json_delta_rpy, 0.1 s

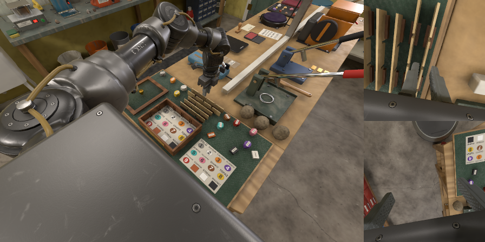R 326 -209 415, 0 0 -100, 0 100 0, 110. L 640 355 80, 0 0 -100, 100 -5 0, 20. Base. Head 42 55. Camera 104 48 681, 42 38 -82, 67 -74 0

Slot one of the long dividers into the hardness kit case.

{"left": {"position": {"x": -0.2, "y": -0.6, "z": -8.5}}}
